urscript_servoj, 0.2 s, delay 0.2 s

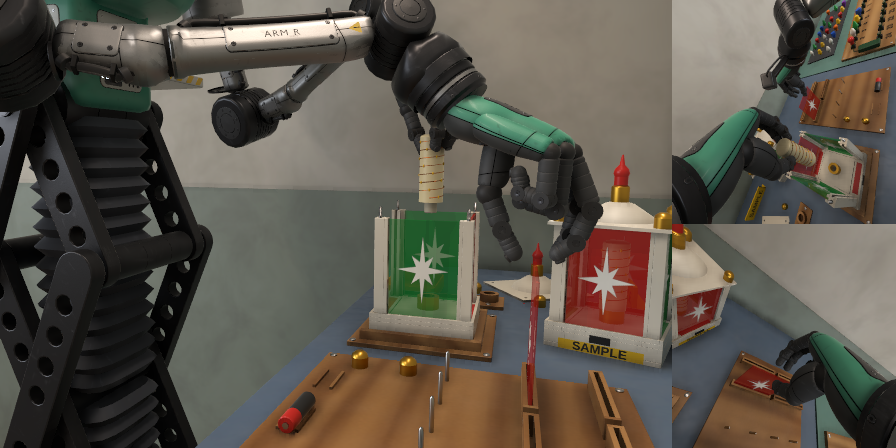R joints 22 16 -36 88 -4 -65 46, 543 -111 950, 10 -1 -99, 99 -12 10, 22, tips 15 28 124, 24 65 125, 6 65 125, -10 41 60, -22 42 54. L joints 3 17 -17 122 28 -74 -19, 421 81 1045, 16 -3 -99, -70 70 -14, 23, tips 15 -29 124, 24 -67 126, 6 -68 125, -10 -42 56, -22 -42 51. Torso joints 451. Base. Camera 523 -604 1028, -31 94 -13, 95 31 0
servoj([0.3795, 0.2755, -0.6251, 1.5381, -0.0742, -1.1364, 0.8038]) # right
rq_move(197) # right
set_thumb([0.015, 0.028, 0.124]) # right
set_index([0.024, 0.065, 0.125]) # right
set_middle([0.006, 0.065, 0.125]) # right
set_ring([-0.010, 0.041, 0.060]) # right
set_little([-0.022, 0.042, 0.054]) # right
servoj([0.0461, 0.2914, -0.3019, 2.1242, 0.4929, -1.2856, -0.3351]) # left
rq_move(194) # left
set_thumb([0.015, -0.029, 0.124]) # left
set_index([0.024, -0.067, 0.126]) # left
set_middle([0.006, -0.068, 0.125]) # left
set_ring([-0.010, -0.042, 0.056]) # left
set_little([-0.022, -0.042, 0.051]) # left
set_torso([0.451])
set_base([0.000, 0.000, 0.0000])

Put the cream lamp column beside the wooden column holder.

servoj([0.3322, 0.2873, -0.6837, 1.7937, -0.1537, -1.3324, 0.8034]) # right
rq_move(166) # right
set_thumb([0.015, 0.022, 0.124]) # right
set_index([0.024, 0.071, 0.125]) # right
set_middle([0.006, 0.071, 0.125]) # right
set_ring([-0.010, 0.041, 0.065]) # right
set_little([-0.022, 0.040, 0.058]) # right
servoj([0.1228, 0.3802, -0.1014, 2.0798, 0.7276, -1.3681, -0.4489]) # left
rq_move(233) # left
set_thumb([0.016, -0.043, 0.121]) # left
set_index([0.023, -0.060, 0.124]) # left
set_middle([0.006, -0.062, 0.123]) # left
set_little([-0.021, -0.042, 0.051]) # left
